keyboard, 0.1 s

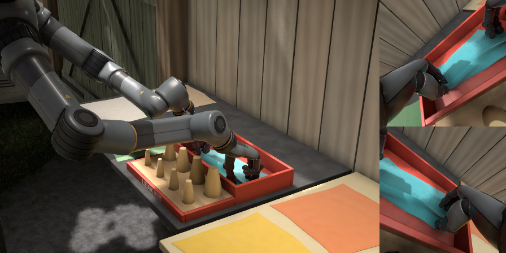R 145 695 1233, 5 100 2, 90 -5 44, 34, tips 17 21 123, 26 72 125, 6 72 124, -13 40 67. L 32 688 1391, -9 100 -3, -85 -9 -51, 0, tips 18 -41 122, 24 -56 125, 6 -53 125, -14 -43 56. Base. Camera 722, 0 40 92, 100 0 0

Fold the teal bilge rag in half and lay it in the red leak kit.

R> f1 x1 thumb 0 -1 -1
